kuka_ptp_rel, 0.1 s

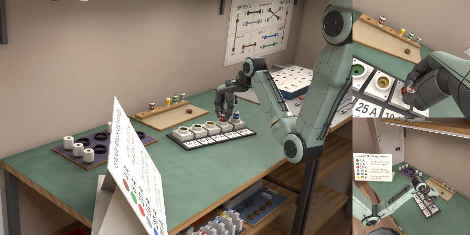R joints 33 5 122 0 -90 1, 506 -250 70, 0 0 -100, 84 -55 0, 15, tips 19 38 149, 31 73 150, 8 72 151, -14 51 68. Torso joints 664. Base. Camera -130 1282 723, 45 -81 -38, -86 -51 8

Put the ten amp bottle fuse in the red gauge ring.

GRIP(17.5)
SET_thumb({thumb_x 0.0, thumb_y -1.0, thumb_z 0.9})
